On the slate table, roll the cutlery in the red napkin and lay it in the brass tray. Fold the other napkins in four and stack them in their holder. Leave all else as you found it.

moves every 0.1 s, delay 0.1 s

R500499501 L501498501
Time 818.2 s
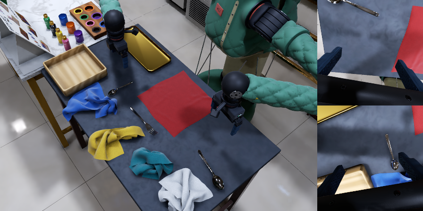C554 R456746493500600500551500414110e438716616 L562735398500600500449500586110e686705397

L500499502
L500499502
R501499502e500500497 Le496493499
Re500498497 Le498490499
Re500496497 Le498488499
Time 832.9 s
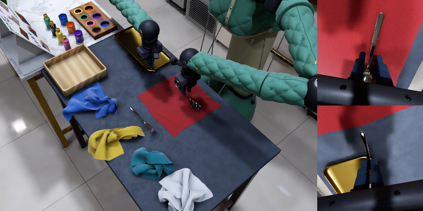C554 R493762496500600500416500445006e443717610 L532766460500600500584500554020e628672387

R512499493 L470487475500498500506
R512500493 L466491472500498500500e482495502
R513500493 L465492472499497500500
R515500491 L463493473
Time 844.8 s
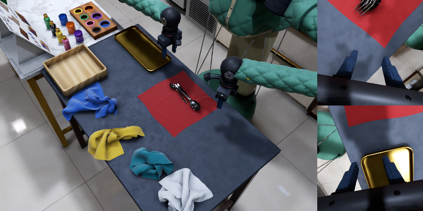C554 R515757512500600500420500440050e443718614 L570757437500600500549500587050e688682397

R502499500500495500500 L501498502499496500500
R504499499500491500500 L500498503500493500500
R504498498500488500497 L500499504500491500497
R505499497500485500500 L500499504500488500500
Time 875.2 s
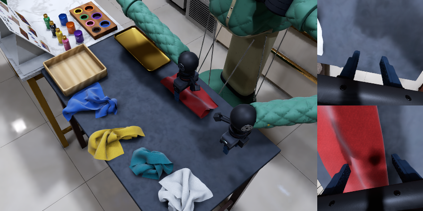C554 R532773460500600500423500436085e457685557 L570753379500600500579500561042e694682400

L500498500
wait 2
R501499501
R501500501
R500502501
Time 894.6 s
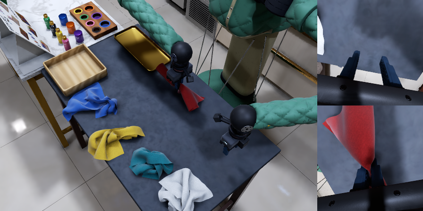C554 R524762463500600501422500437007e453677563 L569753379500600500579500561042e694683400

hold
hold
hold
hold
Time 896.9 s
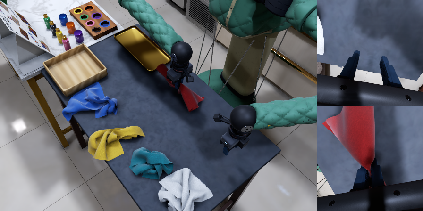C554 R524762463500600501422500437007e453677563 L569753379500600500579500561042e694683400

hold
hold
hold
hold
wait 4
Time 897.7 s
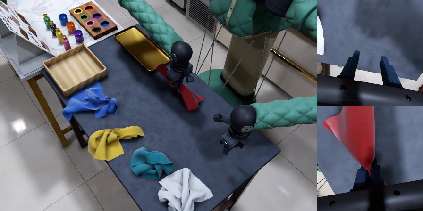C554 R524762463500600501422500437007e453677563 L569753379500600500579500561042e694683400

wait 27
R499497502499500499500
R497497503498500498500
R492496506496500497500
R489494508494500496500
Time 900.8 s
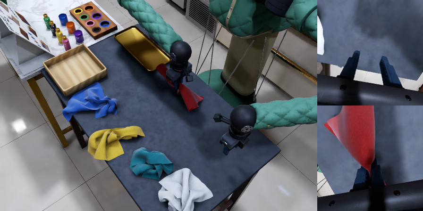C554 R523762463502600499422501437007e451678567 L569753379500600500579500561042e694683400

R485493510494500496500
R485493512494500495500
R483495513494500495500
R483496514495500496500
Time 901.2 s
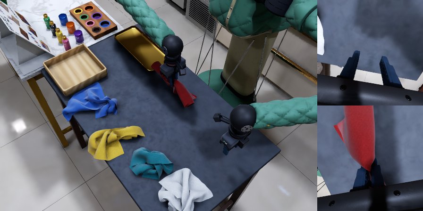C554 R517759467508599490422500437007e446681580 L569753379500600500579500561042e694683400

R481497515497500498500
R478497518
R476498521e492501526
R476498523e493499527
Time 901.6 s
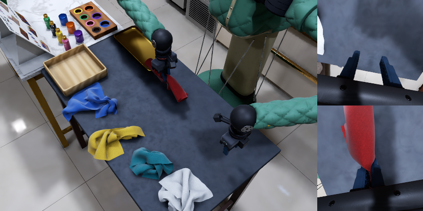C554 R508759474511598486422500437007e442682592 L569753379500600500579500561042e694683400

R475498524499500499500e492500527
R475498525
R475497525
R476499524500501500500
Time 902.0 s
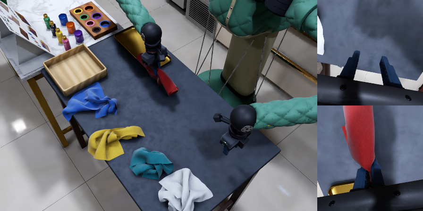C554 R498759483512598485422500437007e439681606 L569753379500600500579500561042e694683400

R476499524
R476499525
R477498525
R476498525
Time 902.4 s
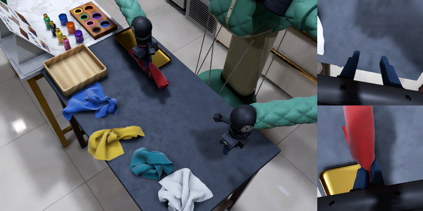C554 R487759493511598485422500438007e438682620 L569753379500600500579500561042e694683400

R476498525e499500526 Le493500497
R475499524e500499525
R475498524e500501525
R476498523e502501525
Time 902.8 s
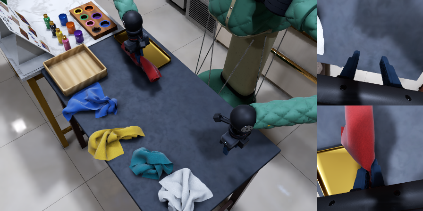C554 R477759503511598485422500438007e438681633 L569753379500600500579500561042e694683400

R477499522e501503522
R477500520e502502520
R478499518500501500500
R480500517
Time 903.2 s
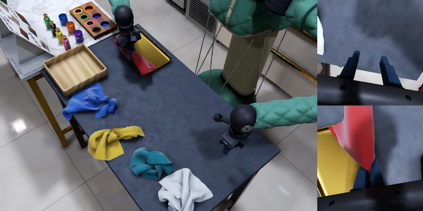C554 R467759512511598485422500438007e439681644 L569753379500600500579500561042e694683400

R487500511
hold
hold
R501498501
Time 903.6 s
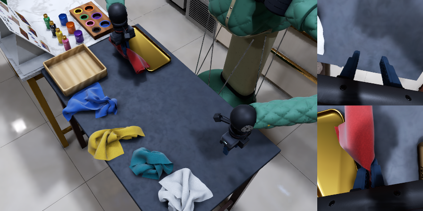C554 R462760515511598485421500439007e439681647 L569753379500600500579500561042e694683400

hold
hold
hold
hold
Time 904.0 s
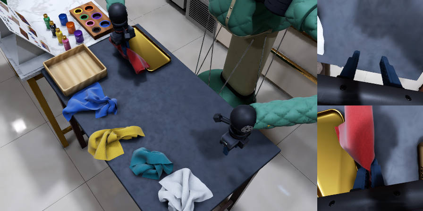C554 R462760515511598485421500439007e439681647 L569753379500600500579500561042e694683400

hold
R492500508
R483502515
R483504520
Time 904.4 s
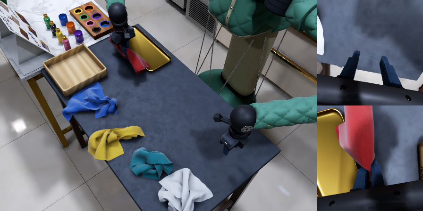C554 R459760518511598485421500439007e440682650 L569753378500600500579500561042e694683400

R490506519
R500506516
R508505513e501502506
R513505513e501501506
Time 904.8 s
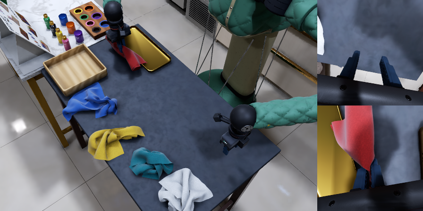C554 R457763524511598485421500439007e441683656 L569753379500600500579500561042e694683400

R513505513
R513504513
R513503512
R513503511
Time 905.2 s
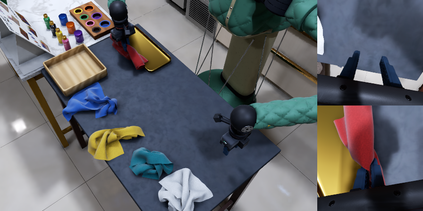C554 R463765529511598485421500439007e442684660 L570753379500600500579500561042e694683400

R513503511
R513502510501500500500
R513502510
R512503510501500501500
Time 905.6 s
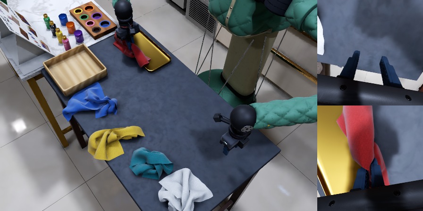C554 R468767533511598486421500439007e443685663 L570753379500600500579500561042e694683400

R512504510501500501500
R511504509502500501500e499500495
R510504509502500501500e497498494 Le493497497
R510504508502500502500
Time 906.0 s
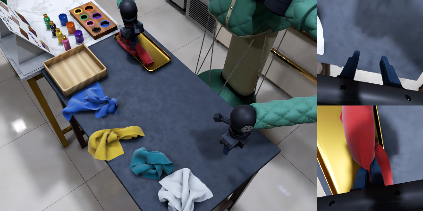C554 R473769536510599488421500439007e443684663 L570753379500600500579500561042e694682400

R510505508503500502500
R510503508503500502500
R509505509503500502500
R508504508503500503500
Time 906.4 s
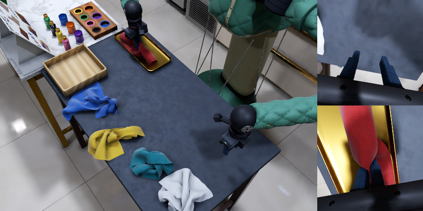C554 R477772539506599492421500439007e443685662 L569753379500600500579500561042e694683400

R507503506503500502500
R505502504503500502500
R503501503
R502500502
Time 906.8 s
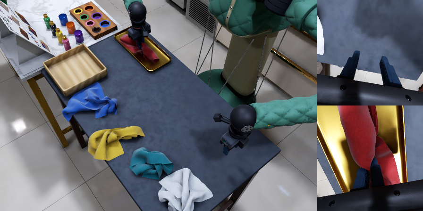C554 R479773541503600496421500439007e442685660 L569753379500600500579500561042e694683400

hold
hold
hold
hold
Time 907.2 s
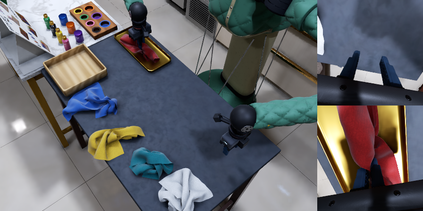C554 R479773541503600496421500439007e442685660 L569753379500600500579500561042e694683400

hold
R500501501501500501500
R500502501502500502500
R500502501503499502500
R500503501
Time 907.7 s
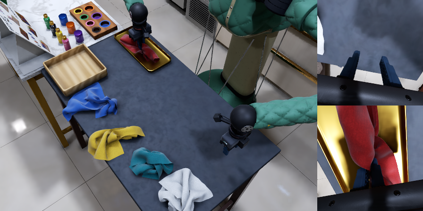C554 R479774541501600498421500439007e442685658 L570753379500600500579500561042e694683400

R500503500501500501500
R499502501501500501513
hold
hold
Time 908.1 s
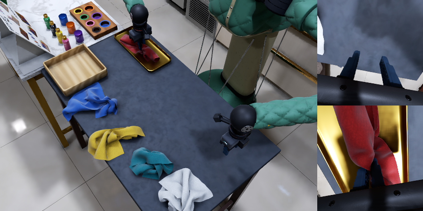C554 R479774541500600500421500438011e441685657 L569753379500600500579500561042e694683400

hold
R501498501500500500514
hold
R501497501500500500510
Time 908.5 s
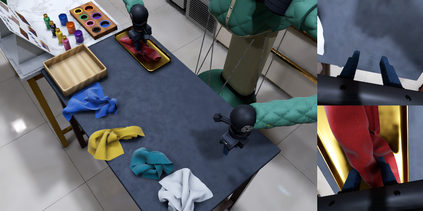C554 R479775541500600500421500438034e441685656 L569753379500600500579500561042e694683400

R500497501
R500497501
R500496501
R500495501
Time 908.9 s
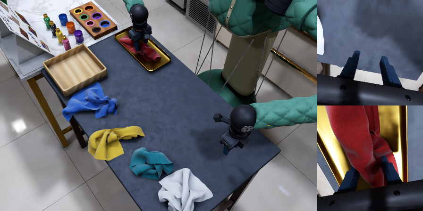C554 R479774541500600500421500438044e441685656 L569753379500600500579500561042e694683400

R500492502
R500489502
R501486501
R501484501e500491497
